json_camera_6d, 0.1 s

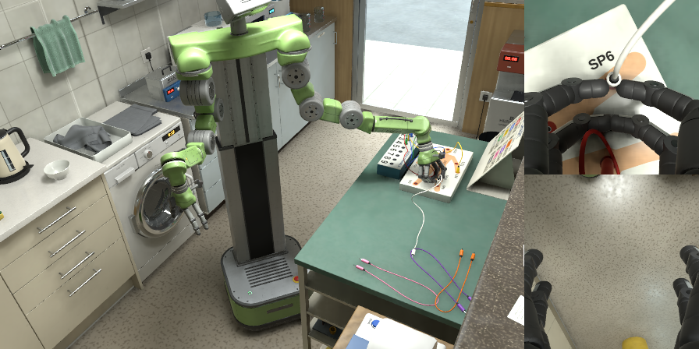R -266 168 1713, 12 80 60, 70 36 -61, 126, tips 18 -74 147, 18 74 147, -18 74 147, -18 -74 147. L 747 33 2034, 30 94 17, -87 34 -35, 6, tips 18 11 131, 18 -10 131, -18 -5 130, -18 5 130. Base. Camera 2111, -9 -81 -57
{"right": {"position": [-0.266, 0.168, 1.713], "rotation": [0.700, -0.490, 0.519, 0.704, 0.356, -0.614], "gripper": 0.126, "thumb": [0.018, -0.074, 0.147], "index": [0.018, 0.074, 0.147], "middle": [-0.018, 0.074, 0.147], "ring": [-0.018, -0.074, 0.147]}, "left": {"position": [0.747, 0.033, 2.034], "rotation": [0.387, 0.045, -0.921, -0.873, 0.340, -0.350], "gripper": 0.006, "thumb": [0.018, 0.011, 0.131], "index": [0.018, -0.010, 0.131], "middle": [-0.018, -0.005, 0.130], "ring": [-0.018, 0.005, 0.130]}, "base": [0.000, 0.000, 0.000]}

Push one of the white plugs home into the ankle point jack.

{"right": {"position": [-0.266, 0.168, 1.713], "rotation": [0.700, -0.490, 0.519, 0.704, 0.356, -0.614], "gripper": 0.126, "thumb": [0.018, -0.074, 0.147], "index": [0.018, 0.074, 0.147], "middle": [-0.018, 0.074, 0.147], "ring": [-0.018, -0.074, 0.147]}, "left": {"position": [0.746, 0.036, 2.035], "rotation": [0.388, 0.047, -0.920, -0.873, 0.338, -0.351], "gripper": 0.000, "thumb": [0.018, -0.005, 0.120], "index": [0.018, 0.013, 0.115], "middle": [-0.018, 0.016, 0.114], "ring": [-0.018, -0.017, 0.114]}, "base": [0.000, 0.000, 0.000]}
